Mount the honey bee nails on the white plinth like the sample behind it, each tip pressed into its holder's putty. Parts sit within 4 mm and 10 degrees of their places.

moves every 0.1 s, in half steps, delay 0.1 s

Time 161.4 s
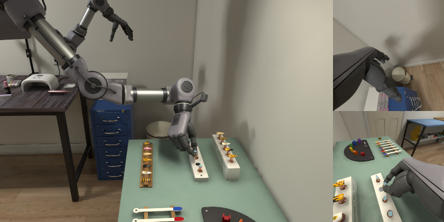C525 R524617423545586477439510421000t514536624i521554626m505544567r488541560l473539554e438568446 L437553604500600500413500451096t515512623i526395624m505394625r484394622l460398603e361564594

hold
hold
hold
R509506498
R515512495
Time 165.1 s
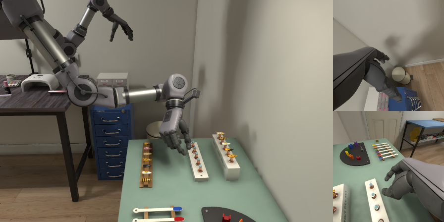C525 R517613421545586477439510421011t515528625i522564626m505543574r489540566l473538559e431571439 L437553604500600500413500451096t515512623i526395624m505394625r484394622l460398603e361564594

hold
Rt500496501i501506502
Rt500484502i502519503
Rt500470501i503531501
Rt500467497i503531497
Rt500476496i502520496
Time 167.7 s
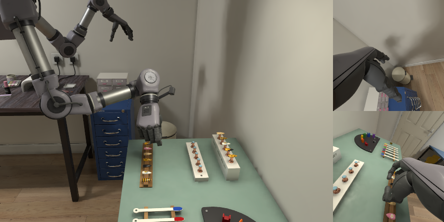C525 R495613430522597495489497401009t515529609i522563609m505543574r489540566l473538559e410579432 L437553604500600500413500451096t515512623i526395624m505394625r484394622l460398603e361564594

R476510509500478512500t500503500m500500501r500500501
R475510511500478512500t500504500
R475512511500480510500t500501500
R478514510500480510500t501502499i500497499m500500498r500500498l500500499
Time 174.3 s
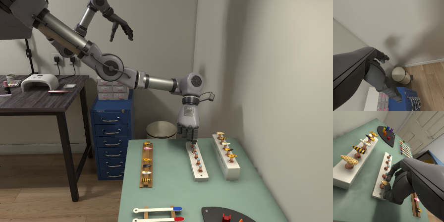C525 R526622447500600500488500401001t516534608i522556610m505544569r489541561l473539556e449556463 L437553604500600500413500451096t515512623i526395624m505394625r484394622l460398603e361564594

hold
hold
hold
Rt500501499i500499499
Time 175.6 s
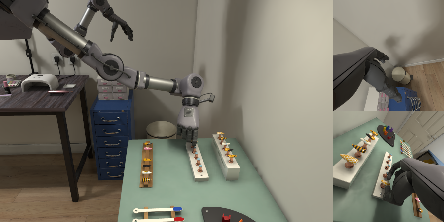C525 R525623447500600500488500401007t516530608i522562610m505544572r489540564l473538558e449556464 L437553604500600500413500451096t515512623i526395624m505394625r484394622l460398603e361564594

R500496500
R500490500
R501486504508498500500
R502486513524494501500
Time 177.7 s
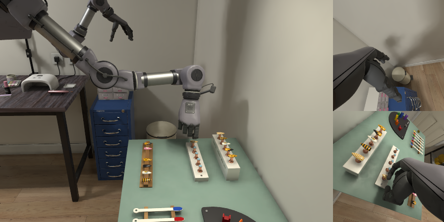C525 R526617454498596529495528404008t516530609i522562610m505544574r489540566l473538559e446561455 L437553604500600500413500451096t515512623i526395624m505394625r484394622l460398603e361564594

hold
R488498487498498500500
R477496473494492499500
R462496454490488498500
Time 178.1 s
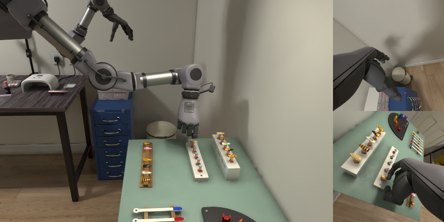C525 R524616452498596527496527404008t516530609i522562610m505544574r489540566l473538559e445562454 L437553605500600500413500451096t515512623i526395624m505394625r484394622l460398603e361564594

R451496441488488498500
R441498429490488498500
R436500424490488498500
R433500419488488498500
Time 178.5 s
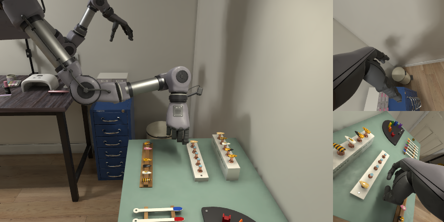C525 R513615438498598519506519402008t516530609i522562610m505544574r489540566l473538559e434570440 L437553605500600500413500451096t515512623i526395624m505394625r484394622l460398603e361564594

R433502419490488498500
R433506419490488498500
R435510419490488498500
R434514421490486498500
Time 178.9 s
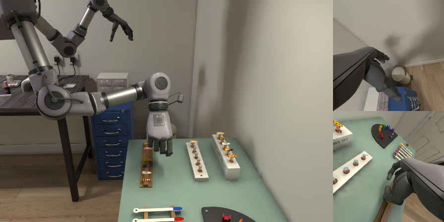C525 R498616419498599510515511402008t516530609i522562610m505544574r489540566l473538559e418572417 L437553604500600499413500451096t515512623i526395624m505394625r484394622l460398603e361564594

R440516425488486498500
R448518436488488498500
R460518455490490498500
R475514471492490498500
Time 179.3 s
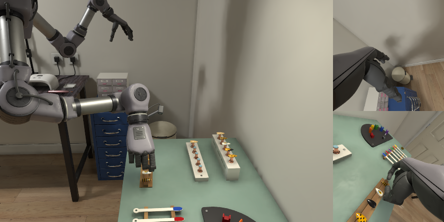C525 R485620404500600502525502403008t516530609i522562610m505544574r489540566l473538559e404563395 L437553604500600499413500451096t515512623i526395624m505394625r484394622l460398603e361564594

R485510483494492499500
R492506490
R495506495
hold
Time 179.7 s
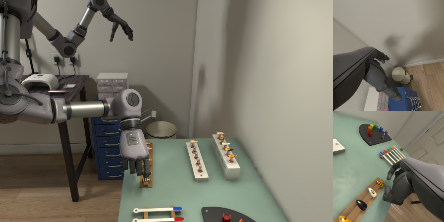C525 R482622400501600498530498405008t516530609i522562610m505544574r489540566l473538559e400560391 L437553605500600500413500451096t515512623i526395624m505394625r484394622l460398603e361564594

hold
hold
R506508499
R510516500
R510518502
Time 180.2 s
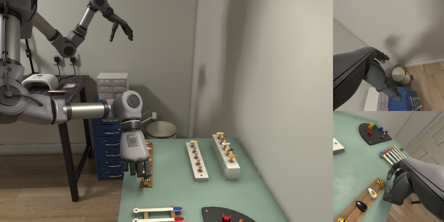C525 R483623400501600498529498404008t516530609i522562610m505544574r489540566l473538559e400561392 L437553604500600500413500451096t515512623i526395624m505394625r484394622l460398603e361564594

R506520501
R504520499
R502520500
R502516500
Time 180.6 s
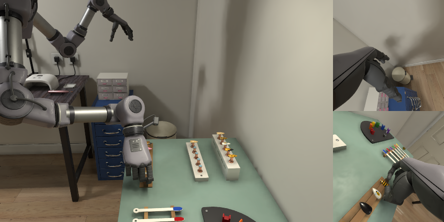C525 R484628400500600498530498404008t516530609i522562610m505544574r489540566l473538559e400564396 L437553604500600500413500451096t515512623i526395624m505394625r484394622l460398603e361564594

R502510500
hold
R500502500
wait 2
Rt500503500i500497500
Rt500505500i499495500
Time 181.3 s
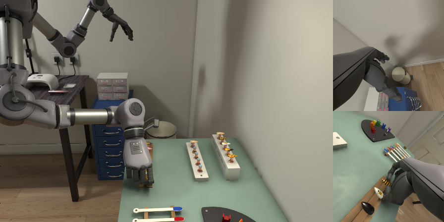C525 R484629400501600498530498404007t515531608i522562610m505544574r489540566l473538559e400566398 L437553604500600500413500451096t515512623i526395624m505394625r484394622l460398603e361564594

hold
R498502500i499495500
Rt500502500i499495500
Rt500499500i500498499m500500499r500500499l500500499
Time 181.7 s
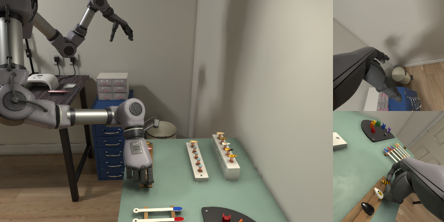C525 R484629400501600498530498404001t515535608i522558610m505544574r489540566l473538559e400566398 L437553604500600500413500451096t515512623i526395624m505394625r484394622l460398603e361564594

R498500502m500500497r500500497l500500498
R500492502500500502500
R507478506500502502500t501503499i500498499m500500497r500500497l500500498
R516464513500506500500r500501498l500501498
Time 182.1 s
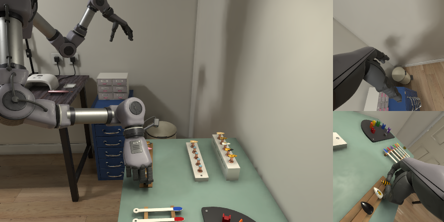C525 R484628400500600498529498404002t515533608i522557609m505544571r489540563l473538558e400566397 L437553604500600500413500451096t515512623i526395624m505394625r484394622l460398603e361564594

R531460529502512500500i500498499m500500498
R547464548502514500500t500502499i500497499
R561470561502516500500
R566478567502516500500
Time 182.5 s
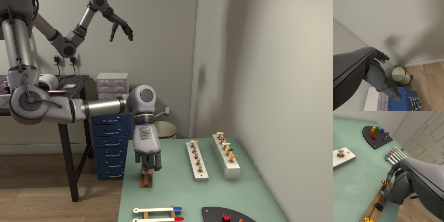C525 R492620408500600499521499402001t515534608i522557610m505544569r489541562l473538556e407568403 L437553604500600500413500451096t515512623i526395624m505394625r484394622l460398603e361564594

R566484565502514500500
R566490567500514500500
R566496567500516500500
R568500569502516500500
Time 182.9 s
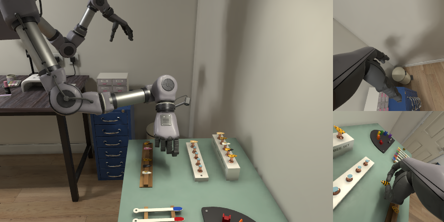C525 R507617423499600501509501400001t515534608i522556610m505544569r489541562l473539556e423573426 L437553604500600500413500451096t515512623i526395624m505394625r484394622l460398603e361564594

R561500559502514498500
R551502549500516498500
R536504536500514500500
R523504525502510500500
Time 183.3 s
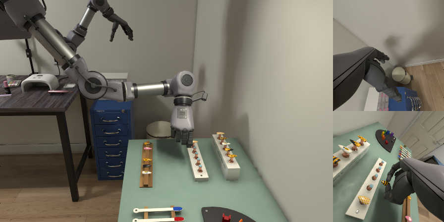C525 R519617434500600502498502400001t515534608i522556610m505544569r489541562l473539556e438568447 L437553604500600500413500451096t515512623i526395624m505394625r484394622l460398603e361564594

R514502513
R507502506
R504502503
hold
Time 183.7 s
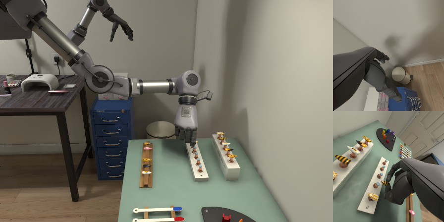C525 R522618438499600503494503400001t515534608i522556610m505544569r489541562l473539556e443564452 L437553604500600500413500451096t515512623i526395624m505394625r484394622l460398603e361564594

hold
hold
R506504499
R514508501
R514512503
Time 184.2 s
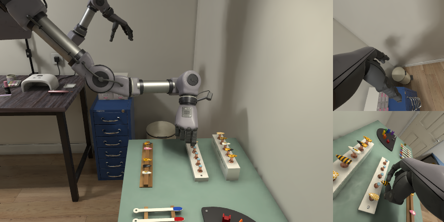C525 R523618438499600503494503400001t515534608i522556610m505544569r489541562l473539556e443563453 L437553604500600500413500451096t515512623i526395624m505394625r484394622l460398603e361564594

R510514502
R506516499
R504514499
R502510500
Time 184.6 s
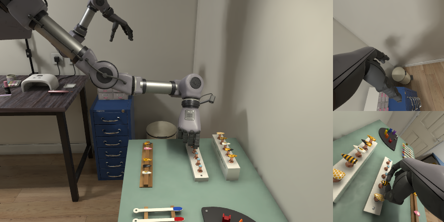C525 R525621438499600503494503400001t515534608i522556610m505544569r489541562l473539556e446560455 L437553604500600500413500451096t515512623i526395624m505394625r484394622l460398603e361564594

R500508500
hold
hold
hold
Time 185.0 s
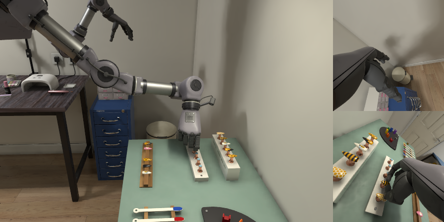C525 R526623438499600503494503400001t515534608i522556610m505544569r489541562l473539556e447560456 L437553604500600500413500451096t515512623i526395624m505394625r484394622l460398603e361564594

Rt500501500i500499499
Rt500501500i500499500
Rt500499500i500501500
hold
Rt500498500i500502500
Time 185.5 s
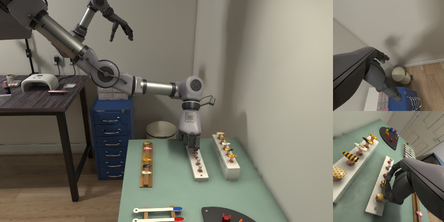C525 R526623438499600503494503400002t515533609i522556610m505544569r489541562l473539556e447560455 L437553604500600500413500451096t515512623i526395624m505394625r484394622l460398603e361564594

Rt500496500i500505500m500500502r500500502l500500502
Rt500498500m500500504r500499503l500499503
Rm500500504r500499503
hold
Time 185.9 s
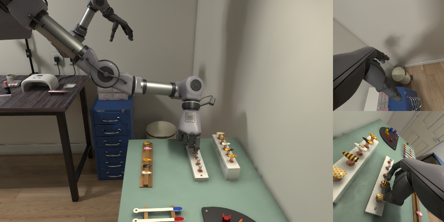C525 R526623438499600503494503400007t515530609i522561610m505544571r489541563l473538558e447560455 L437553604500600500413500451096t515512623i526395624m505394625r484394622l460398603e361564594

Rr500500501l500500501
R500496500m500500501r500500501
R500490500
R501488504506500499500
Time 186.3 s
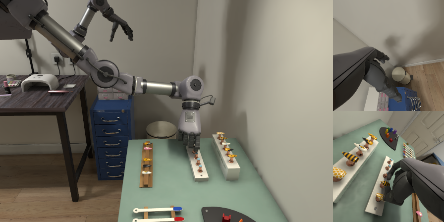C525 R526623438499600503494503400007t515530609i522562610m505544574r489540565l473538559e447560455 L437553604500600500413500451096t515512623i526395624m505394625r484394622l460398603e361564594

R502488513520500500500
R502488521532500502500
R503492525536498503500
R502498521528498502500
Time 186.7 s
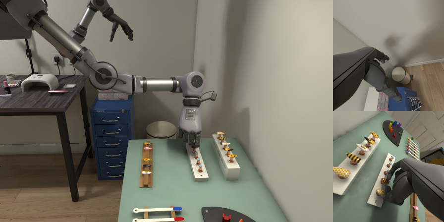C525 R526620442499598520494520402007t515530609i522562610m505544574r489540566l473538559e446561452 L437553604500600500413500451096t515512623i526395624m505394625r484394622l460398603e361564594

R500504510
R499508504
R500506500
R500504500
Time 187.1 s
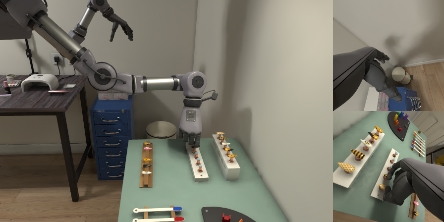C525 R526620445498596528494528404007t515530609i522562610m505544574r489540566l473538559e446561450 L437553604500600500413500451096t515512623i526395624m505394625r484394622l460398603e361564594

R500504500
Ri500501500
R500500500
R500496500
R500490500i500501501
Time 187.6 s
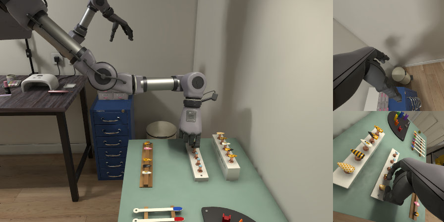C525 R526621445498596528494528404007t515530609i522561609m505544574r489540566l473538559e446561450 L437553604500600500413500451096t515512623i526395624m505394625r484394622l460398603e361564594

R500484500
R498480500
R500482500
R500490500
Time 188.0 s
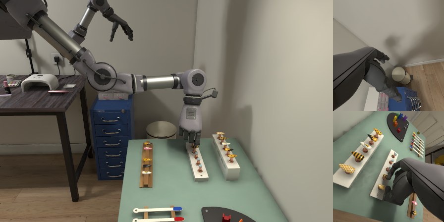C525 R526618445498596528494528404008t515530609i522563610m505544574r489540566l473538559e446561449 L437553604500600500413500451096t515512623i526395624m505394625r484394622l460398603e361564594

hold
hold
hold
R488498489496496499500
R472496478492492498500
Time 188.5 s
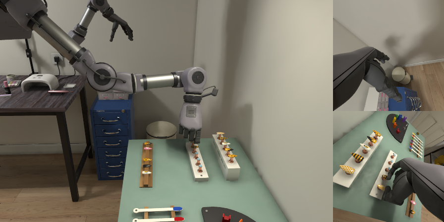C525 R526616445498596528494528404008t515530609i522563610m505544574r489540566l473538559e446561449 L437553604500600500413500451096t515512623i526395624m505394625r484394622l460398603e361564594

R452496464490488498500
R440496453488486498500
R428498442486484497500
R421500439488484498500
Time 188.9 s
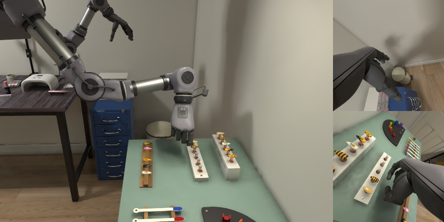C525 R519615439498597522502522403008t515530609i522563610m505544574r489540566l473538559e435569439 L437553605500600500413500451096t515512623i526395624m505394625r484394622l460398603e361564594

R415504434488486498500
R415508434488486500500
R419512437488484500500
R426516442488486498500
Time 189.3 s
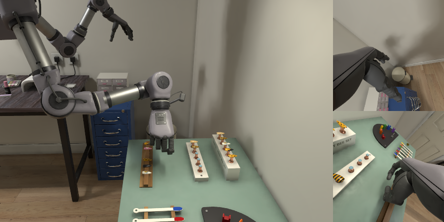C525 R501616424499599512513512402008t515530609i522563610m505544574r489540566l473538559e417573418 L437553604500600499413500451096t515512623i526395624m505394625r484394622l460398603e361564594

R439518451488486498500
R452518464488486498500
R468516477490488498500
R480512486494492501500
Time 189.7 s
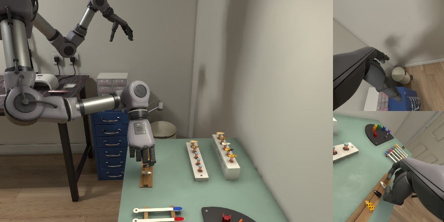C525 R485620411500600501526501403008t515530609i522563610m505544574r489540566l473538559e402569402 L437553604500600500413500451096t515512623i526395624m505394625r484394622l460398603e361564594

R491508492
R497506495498500500500
hold
hold
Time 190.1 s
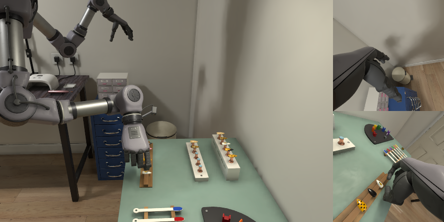C525 R482622409500600498529498404008t515530609i522563610m505544574r489540566l473538559e399568401 L437553604500600500413500451096t515512623i526395624m505394625r484394622l460398603e361564594

hold
R504508499
R508516500
R510518500
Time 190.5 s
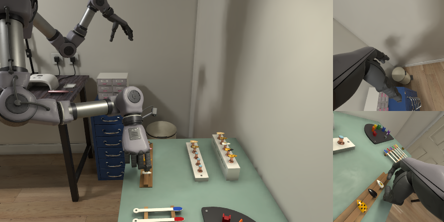C525 R482623409500600498529498404008t515530609i522563610m505544574r489540566l473538559e399569401 L437553604500600500413500451096t515512623i526395624m505394625r484394622l460398603e361564594

R508520500
R504520499
R502520498
R500516500
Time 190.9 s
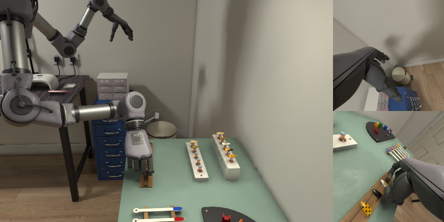C525 R484627409500600498529498404008t515530609i522563610m505544574r489540566l473538559e400571405 L437553604500600500413500451096t515512623i526395624m505394625r484394622l460398603e361564594

R500510500
hold
Rt501500500
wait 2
R500502500t500503500i499496500
Rt500505500i499495500
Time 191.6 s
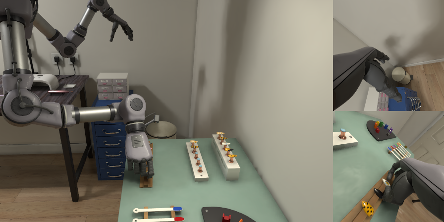C525 R484629409500600498529498404008t515530608i522562610m505544574r489540566l473538559e399572406 L437553604500600500413500451096t515512623i526395624m505394625r484394622l460398603e361564594

Ri499495500
Ri499495500
Rt500502500i499495500
Rt501500499i500498498m500500499r500500499l500500499
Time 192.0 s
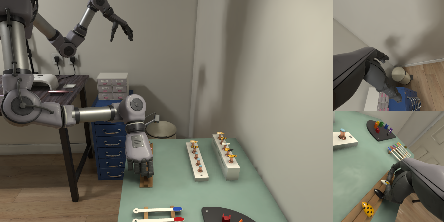C525 R484629408500600498529498404001t515534608i522557610m505544574r489540566l473538559e399572406 L437553604500600500413500451096t515512623i526395624m505394625r484394622l460398603e361564594

R498498502i500499498m500500497r500500498l500500498
R500492502r500500497
R507478504500502500500t500503499i500498499m500500497l500500498
R517464508502508500500i500498500r500501498
